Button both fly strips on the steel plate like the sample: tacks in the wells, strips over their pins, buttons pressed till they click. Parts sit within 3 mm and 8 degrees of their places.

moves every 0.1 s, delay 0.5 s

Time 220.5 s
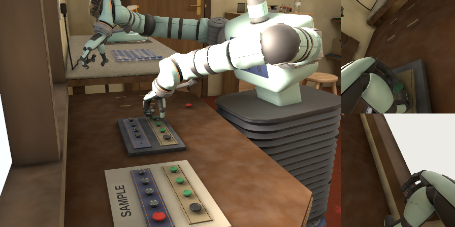C520 R436561532500600500435500424034t512508593i513571594m506536562e474533618 L486595498500600500574500433007t515475591i515448592m506463557e560527442

L501497501t500499500m500500504
L501495501m500500504
L502494500
L502493500
L501493500
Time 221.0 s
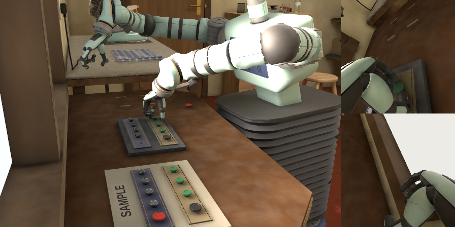C520 R436561532500600500435500424034t512508593i513571594m506536562e474534618 L486595498500600500574500433012t514478591i515445592m506463557e560527442

hold
L501498501
hold
hold
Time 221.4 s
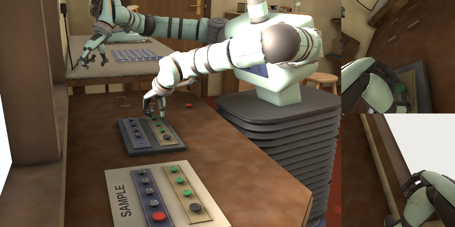C520 R436561532500600500435500424034t512508593i513571594m506536562e474533618 L486593498500600500574500433012t514478591i515443591m506463562e560527442

Lt500495500i500505500
hold
Li500505500
Li500505500
Li500505500
Lt500499500
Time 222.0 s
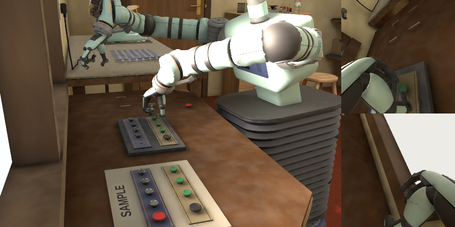C520 R436561532500600500435500424034t512508593i513571594m506536562e474534618 L486592498500600500574500433011t514477591i515444591m505463562e561526442

Lt500498500i500502500
Lt500497500
Lt500499499i500502499
Lt501497498i501504498m500500498
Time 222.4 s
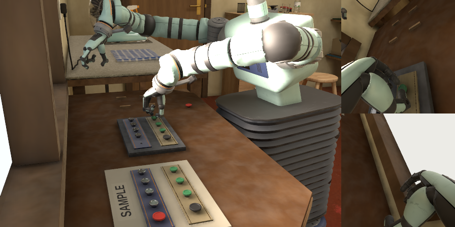C520 R436561532500600500435500424034t512508593i513571594m506536562e474533618 L486592498500600500574500433004t514473591i515449591m506463562e561526442

L501499501t500500499i500501500m500500501
L501502501500500501500t500498499i500501499m499500500
L501505500t500499501i500498501m500500501e498501501
L502508500i500498501e496504502
L502510501i499497502
L501514500t500501502
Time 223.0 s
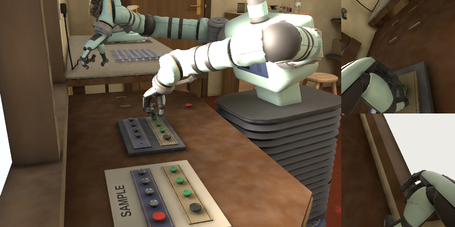C520 R436561532500600500435500424034t512508593i513571594m506536562e474533618 L486592498500600500574500433000t515469589i516455590m506463561e561526442

L501515500
Lt501501502i500499502
L501509499t501499502i500501502m500500497
L501501499t501499502
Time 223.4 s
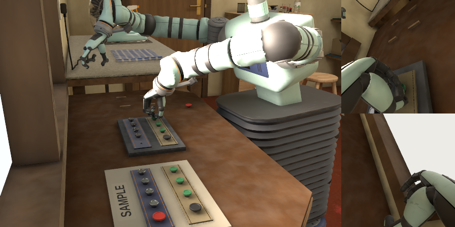C520 R436560532500600500435499424034t512508593i513571594m506536562e474533618 L486594498499600500574501433000t514467588i516455589m506463562e560526442

L501497500
L501497500m500500497
hold
Lm500500497
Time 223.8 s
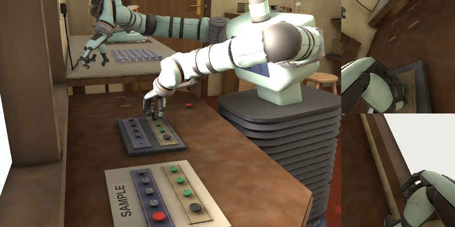C520 R436561532500600500435500424034t512508593i513571594m506536562e474534618 L486594498499600500574501433000t514467587i516455588m506463562e560527442

hold
Li499499500
L503495504500502500500t500501501i499498501m500500501
L507489509500505500500t500507501i499492501m500500502
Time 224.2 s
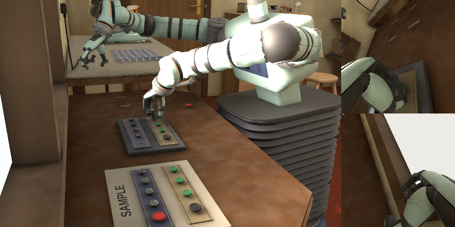C520 R436561532500600500435500424034t512508593i513571594m506536562e474533618 L486593498499600500574500433000t515467589i516456590m506463557e561526442

L512486516500507500500t499513502i498487501m500500504
L516488523500509500500t499514501i498487500
L520491530500511500500m499500504
L524495536500511500500e491494507
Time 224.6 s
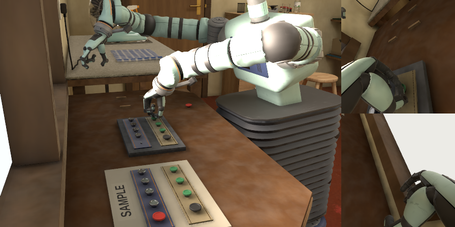C520 R436561532500600500435500424034t512508593i513571594m506536562e474533618 L486593498499600500574500432000t515467589i516455590m506463556e561526442

L526497539500511500500m500500502
L526498539500511499500
L526500539500511499500
L526502539501511500500
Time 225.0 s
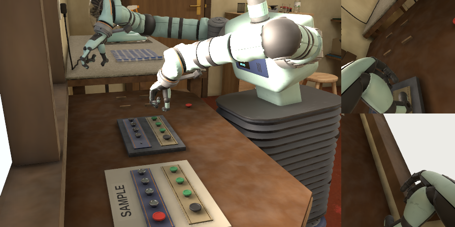C520 R436560532500600500435500424034t512508593i513571594m506536562e474533618 L492588506499600500565500424014t514479591i514442591m506463560e561524443

L525504537501511500500
L522507532500510500500
L517507524500509500500
L512505517501508500500
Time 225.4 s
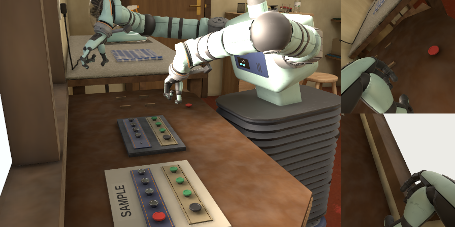C520 R436561532500600500435500424034t512508593i513571594m506536562e474533618 L502588523499600499551500414018t514482591i514440591m505463562e556521446

L507502510501506500500
L504500504
hold
hold
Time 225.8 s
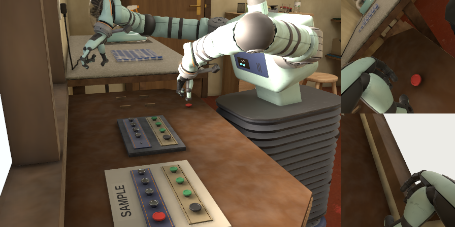C520 R436561532500600500435500424034t512508593i513571594m506536562e474533618 L512590538499600499537500407018t514482591i514440591m505463562e549522452

L502506500
L504513500500500499500
L504514500
L502511500
L502507501
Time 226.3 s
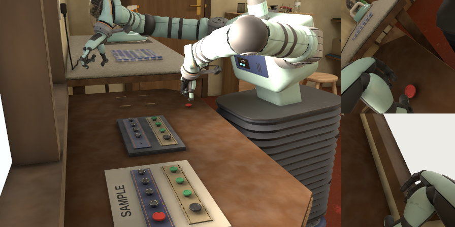C520 R436561532500600500435500424034t512508593i513571594m506536562e474533618 L514592541499600500531500405018t514482591i514440591m505463562e546524454

L502504501e498501502
Le498499502
L501499500
hold
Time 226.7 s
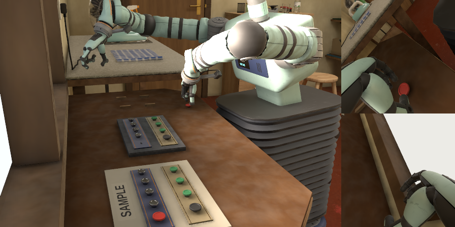C520 R436561532500600500435500424034t512508593i513571594m506536562e474533618 L515597541500600500531500405018t514482591i514440591m505463562e545528454

hold
Lt500497499i500502500
Lt501495499i501505500
Lt501495500
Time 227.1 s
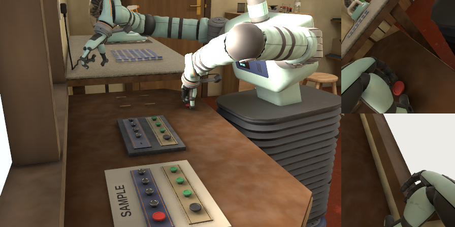C520 R436561532500600500435500424034t512508593i513571594m506536562e474533618 L515599541500600500530500405018t514482591i514440591m505463562e544528455

Li500504500
Li500504500
Lt500502500i500501500
Lt499500499i500502499m500500499
Lt500498499m500500497
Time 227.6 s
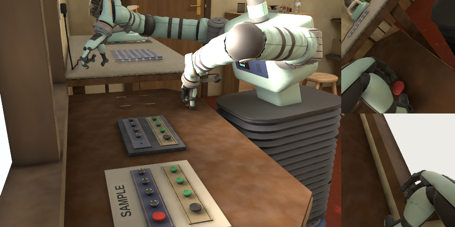C520 R436561532500600500435500424034t512508593i513571594m506536562e474534618 L515599541500600500531500405013t514479590i514443591m505463562e544528455

L501498500t500496499i500504499
L501495500i501504499m500500497
L501491501m500500497
L502486501t501496499i501504499
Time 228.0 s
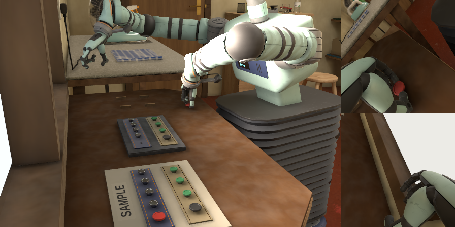C520 R436561532500600500435500424034t512508593i513571594m506536562e474534618 L515599541500600500531500405011t514478591i514445592m505463562e544528455

L501483499m500500497
L497483489500497500500
L492484478500493500500
L487486467500491500500
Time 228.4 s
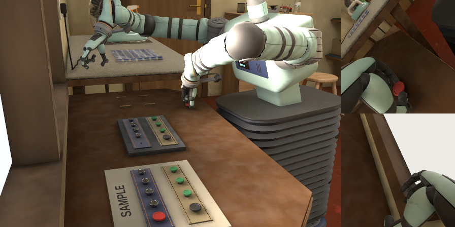C520 R436561532500600500435500424034t512508593i513571594m506536562e474534618 L515598541500600500531500405010t514478590i515446591m505463559e544527455

L484490459500490500500
L482494455500489500500
L482497454499489500500
L482499454499489500500
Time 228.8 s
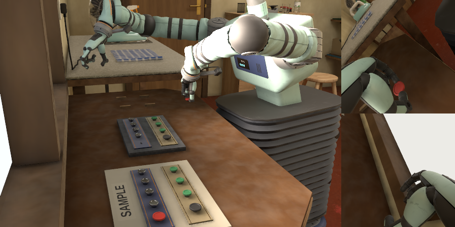C520 R436561532500600500435500424034t512508593i513571594m506536562e474534618 L514592539500600500532500405010t515477591i515446592m506463556e547523453

L481499454499489500500
L481499453499489500500
L481498454500489500500
L482498454500489500500e510503495
